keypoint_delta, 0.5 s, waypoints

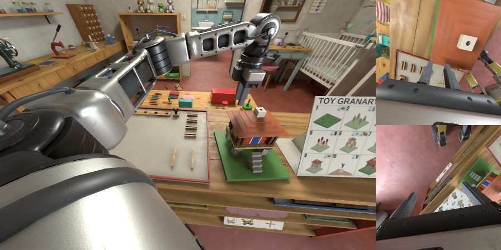R 362 93 -8, 0 100 0, -73 0 69, 110. L 192 247 405, 1 100 1, 2 1 -100, 28. Base. Head 43 43. Camera 478, 0 68 73, 100 0 0

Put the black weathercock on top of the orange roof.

R500500500 L361571599496500501501500501 B500500500 E500500
